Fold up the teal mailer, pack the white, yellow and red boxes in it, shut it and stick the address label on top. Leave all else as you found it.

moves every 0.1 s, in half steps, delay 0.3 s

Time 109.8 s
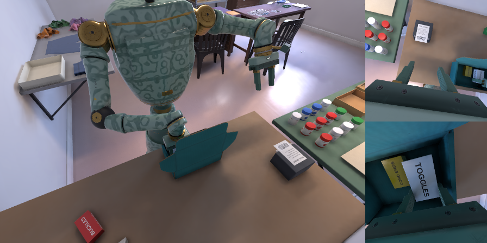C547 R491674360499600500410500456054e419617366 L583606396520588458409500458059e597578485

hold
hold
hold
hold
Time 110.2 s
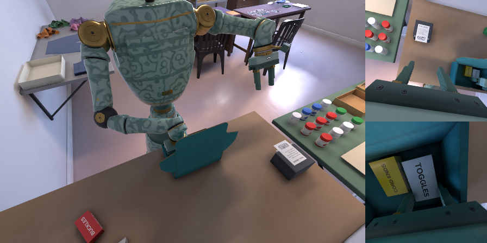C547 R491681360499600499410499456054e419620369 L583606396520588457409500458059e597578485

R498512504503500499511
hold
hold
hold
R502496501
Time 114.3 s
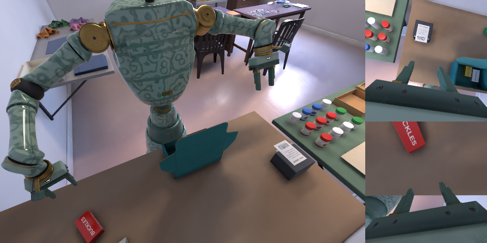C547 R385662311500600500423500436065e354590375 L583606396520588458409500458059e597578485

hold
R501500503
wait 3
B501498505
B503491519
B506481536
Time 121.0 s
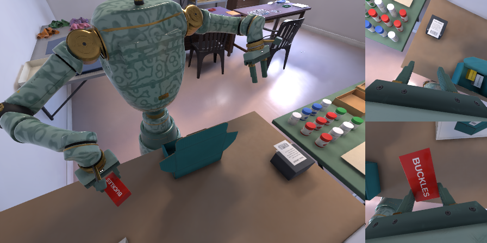C547 R436644311500600499433499426054e368589339 L583606411529588463420500440059e577578501

hold
B500500499
B497505489
B492514472
B488523456
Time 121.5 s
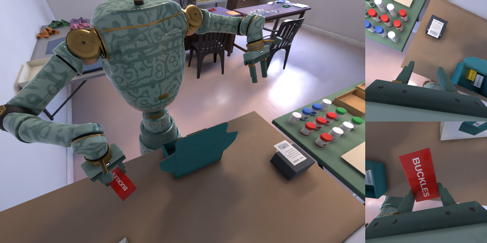C547 R439642314500600500432500427054e370589338 L583606411528588463420500440059e577578501

B486527448
B487526450
B490520460
B494511477
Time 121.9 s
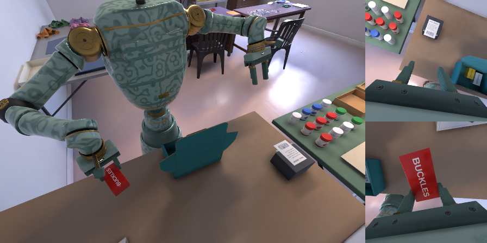C547 R432642320500600500427500432054e365589350 L582606406526588461416500446059e584578496

hold
hold
hold
hold
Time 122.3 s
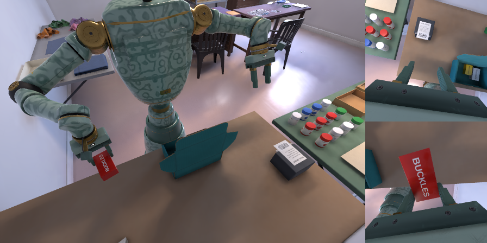C547 R422641332500600499419499441054e358589368 L581606400521588458410500456059e593578489

hold
hold
R520502508
R545506522500502500500
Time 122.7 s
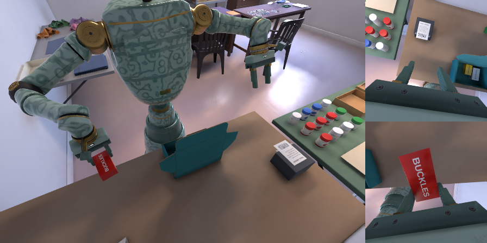C547 R422642332500600500419500441054e358589369 L581606400521588458410500456059e593578489

R571512533500504500500
R586514539501506498500
R593516542501506498500
R593516542501504498500
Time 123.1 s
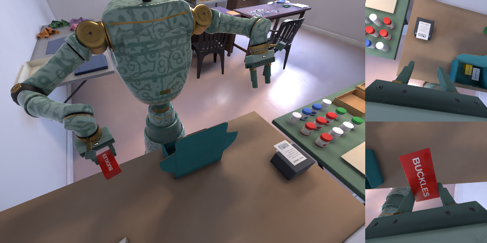C547 R426642334499600500419499441054e361591367 L581606400521588458410500456059e593578489

R593516542501504498500e580536481
R595514543501506498500e585536484
R595514543500506500500e586530487
R594516540500504500500
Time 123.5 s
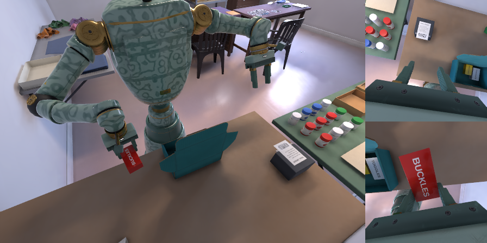C547 R445646342500600500417499444054e375598361 L581606400521588458410500456059e593578489

R592514540501504498500
R593514542501506498500
R593514542499506497500e590520509
R593516542499504497500e590522518
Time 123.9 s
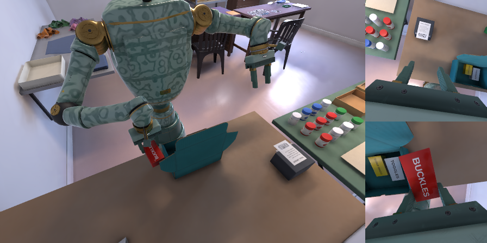C547 R466649351499600500415499448054e394604358 L581606400521588458410500456059e593578489

R595516543501504498500e591516521
R594514540501506498500e591512525
R594514540
R591516541501504498500
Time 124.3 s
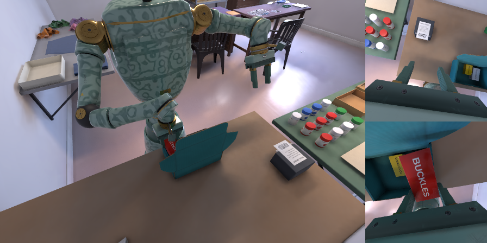C547 R486653360499600500413499451054e414608359 L581606400521588458410500456059e593578489

R576512536499504497500
R554508526499504497500
R527504512
hold
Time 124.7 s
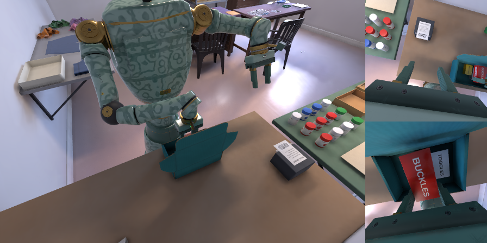C547 R506656368499600500411499454054e434609365 L581606400521588458410500456059e593578489

R500500500
hold
R502500501
R508510502
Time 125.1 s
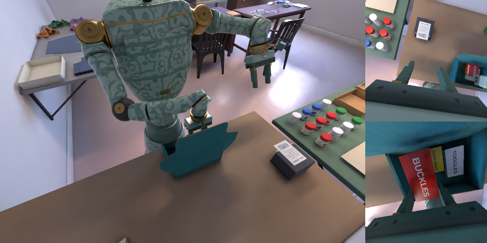C547 R514657372500600500410500455054e441609368 L581606400521588458410500456059e593578489

R515522506
R520536508
R522548509
R515556506
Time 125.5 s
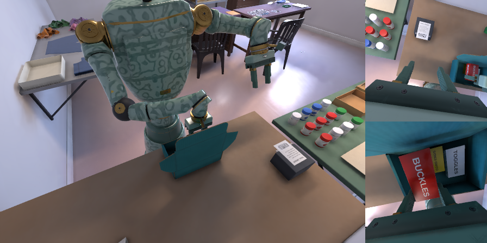C547 R515658372500600500411500455054e442609369 L581606400521588458410500456059e593578489

R506560501
R502562501
R500558500499502497500
R498542499
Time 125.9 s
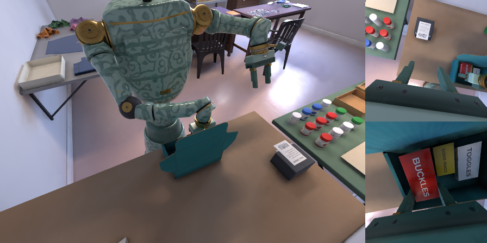C547 R519668373499600500411499455054e446612374 L581606400521588458410500456059e593578489

R500524500
R499512502
R497510501
hold
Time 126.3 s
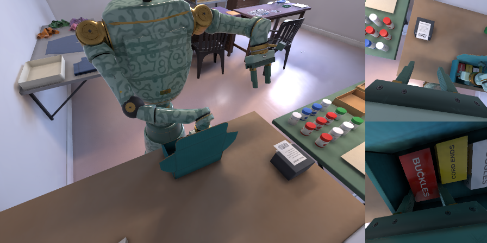C547 R519680373500600499410500456054e447615378 L581606400521588458410500456059e593578489

hold
R497510501504500500510 L491502486505522496505
R497508501 L480506469507548490500
R499488502 L471510453511570488500
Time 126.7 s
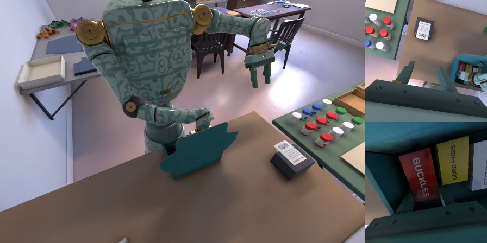C547 R519680373500600498410499456054e447615378 L581606400521588458410500456059e593578489

R499460502 L463510446513586484500
R497438501 L459512445514596482500
R498424499 L459512445514598482500e486540420
R500420500 L461512445514596482500e481534415
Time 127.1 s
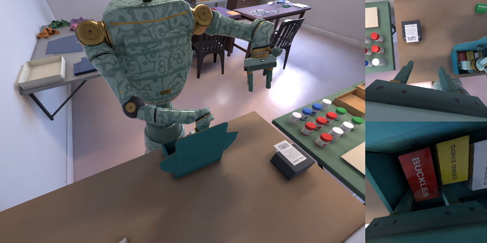C547 R519679374500600500410500456064e447615378 L576607393511590457401509494064e593583483

R498416499 L461512445514598482500e478524409
R486410493496498500500 L463512446512598481500e475516410
R473404483490498497500 L463512446512596481500e472508408
R466400478489500494500 L463512446512596481500e465502407
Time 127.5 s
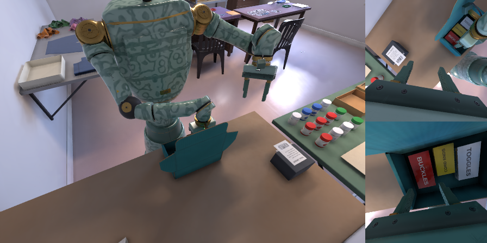C547 R519663374501600500410500456064e446612374 L567610381494593465424519563064e590590466

R466400478489500494500 L464512447512596481500e460496409
R467400481488500496500 L466514448513596480500e462480414
R467400481488500496500 L468516449513596480500e465468421
R468402479488500496500 L471528448512594481500e461470428
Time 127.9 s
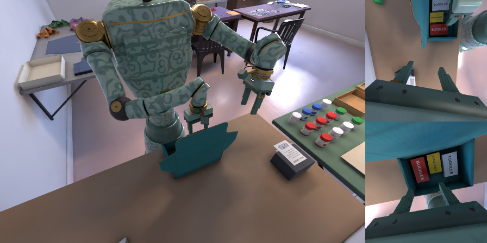C547 R514643370504600493410501456064e441605365 L559613370487597481488518598064e583592446

R468400474487500495500 L474542450511590483500e453486435
R476406460487500495500 L482550466509564487500e461506459
R489418444487500495500 L491550484504534493500e473522483
R509444423485500494500e491460486 L497532496
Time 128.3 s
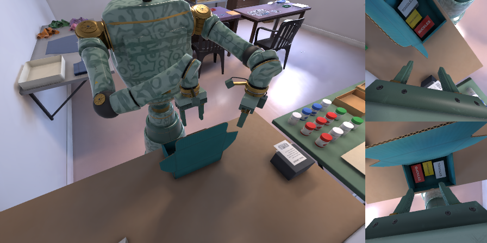C547 R507622365509598484410501456064e436591355 L552618358494600498557505582064e575587428

R526472412486500493500 L500510500498502499500
R528498422488502493500
R521512443491502495500 L500500500
R510510472495500497500
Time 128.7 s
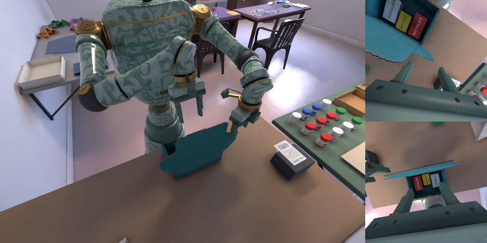C547 R507608351513596474410500455064e432579349 L550626355499600502575500566064e568589422

R503504490
hold
hold
R497510494500500500504 L499500502500500500504
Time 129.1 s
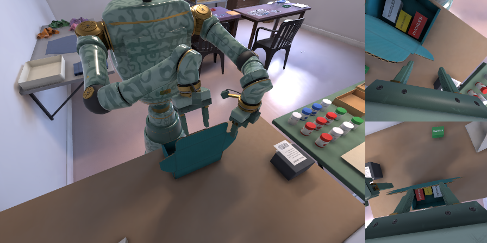C547 R510609341515594470410500456064e434582351 L550626355499600502575500566064e568590423

R493520487
R493520492
R495516502 L500498500
R495520509500500500500
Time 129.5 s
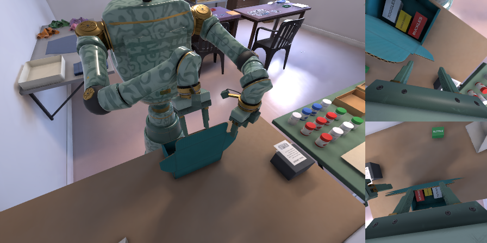C547 R510611340515594470410500456068e433583351 L550627355499600502575500566068e568590423

R493522510
R488524514
R487526520
R485528524511500501500
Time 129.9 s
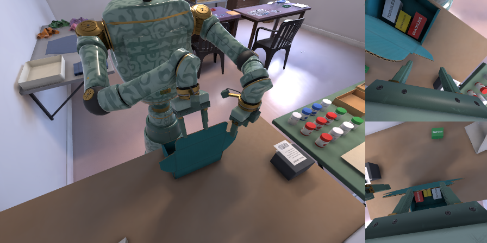C547 R509611340515593468410499455068e433585351 L551626355499600502575500566068e568590423

R484532526516500504500e492518503
R485536524520500506500e493520505
R486534522520500506500
R487532520520500506500
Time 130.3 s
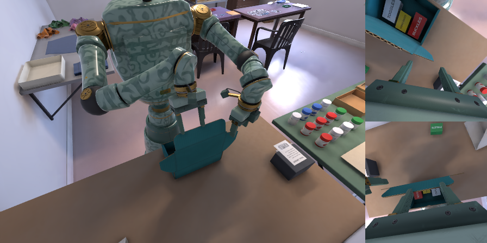C547 R507613345514594470410499456068e431584350 L550626355499600502575500566068e568590423

R488534519519500508500
R491536513520500508500
R493538510520500508500
R494538506520500508500
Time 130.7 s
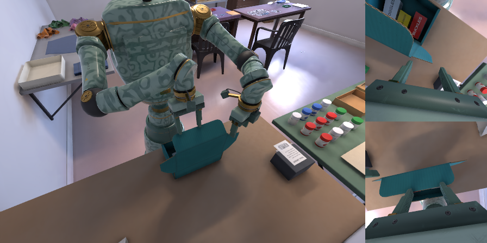C547 R504619350508598482410499455068e430586351 L550626355499600502575500566068e568590423

R495536504519500508500
R499532502513500505500e506524510
R501522498
R502474496
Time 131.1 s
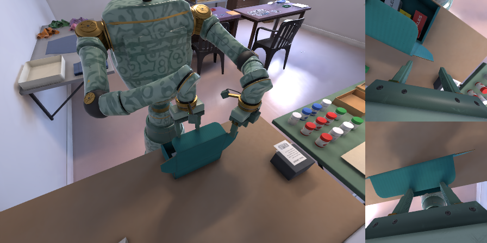C547 R503626352502600496410500456068e431588352 L550626355499600502575500566068e568590423

R498424495498494499500
R490410485498464499500
R480426474500432500500
R473456461500412500500e480470487
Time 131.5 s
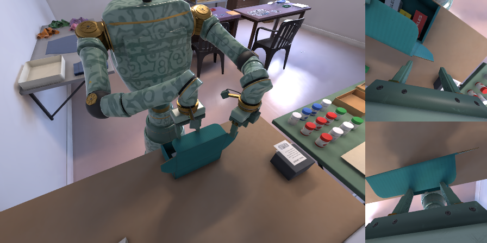C547 R503625352500600500410500455068e432589352 L550626355499600502575500566068e568590423

R471482456498400499500e473486490
R469496456498394499500e471496491
R469500456498396499500e474502493
R468500454496396498500e473502495
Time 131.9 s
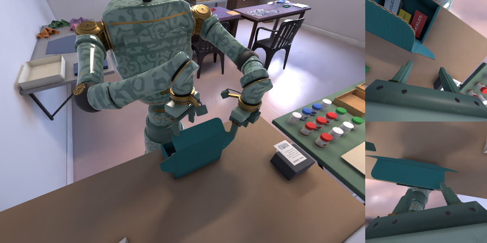C547 R499612345500600500444500417068e430578348 L550626355499600502575500566068e568590423

R469500456496394500500e475502496
R468502458496394500500e478502495
R470506459498396499500e479506498
R473512461498396499500e484512501
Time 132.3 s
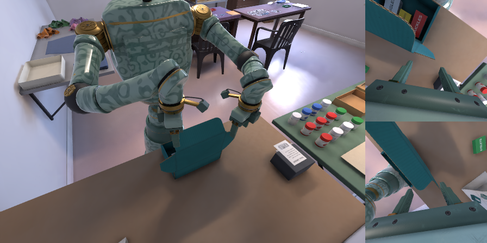C547 R492612335500600500519500402068e424578347 L551626355499600502575500566068e568590423

R477522467496396500500e489522503
R482542475496394500500e492534507
R489556483498398499500e497546514
R495560493500414500500
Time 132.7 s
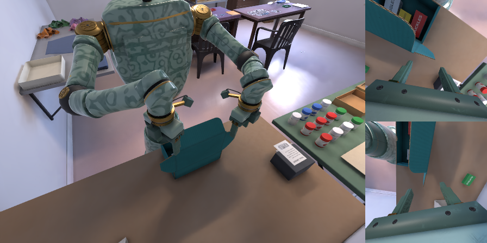C547 R486614327500600501583500444068e419580347 L550626355499600502575500566068e568590423

R498550499498436499500
R499530502498464499500
hold
hold
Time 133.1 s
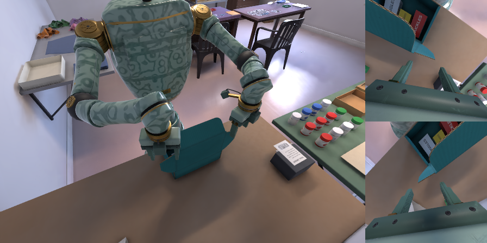C547 R484626324499600502600500509068e419589349 L550626355499600502575500566068e568590423

hold
hold
R503526506502500501500 L487526507502500501500
R506554510504500502500 L477554513
R507562508 L479560509502500501500
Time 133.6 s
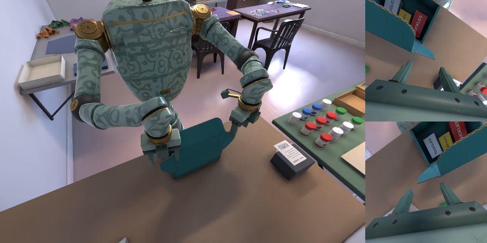C547 R484628324500600501598500519068e419593351 L550626355499600502575500566068e568590423

R508550506 L486550501
R506528510 L487528500498500499500
R505508516496500498500 L484508505496500498500
R501498519495506497500 L485498510496494498500
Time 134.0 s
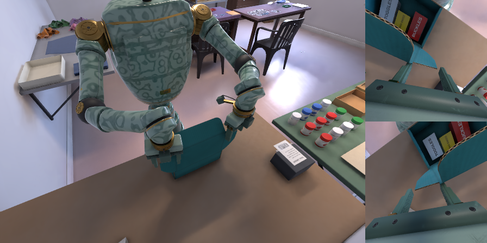C547 R485637325499600503598501519068e421598354 L547635356498600503575499566068e566595424

R500498521496512498500 L483498511496488498500
R500498521499518497500 L483498511496484500500
R502498522502522496500 L483498511496478503500
R504498522505526496500e492508503 L481498510500474504500
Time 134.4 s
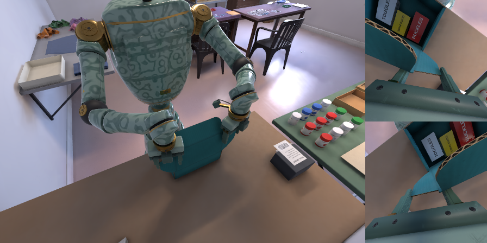C547 R485641327499600501598501518069e420601355 L545639357500600502574499568068e565598425

R504498522507528495500 L479498509501472507500
R505498521509530496500 L477498508502470510500
R508498520510532494500 L477498508501470512500
R509498521513532493500 L477498506502468513500
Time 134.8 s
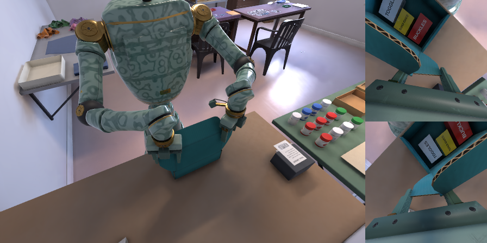C547 R484641331500600500600500502070e417602355 L543639360500600500563500578069e567598428

R509498521514534494500 L478500504503466515500e498506504
R510498519515534492497 L476498503501466516500
R510498519514534491500 L478498504501466516500
R511498517512532490500 L478500502501468516500
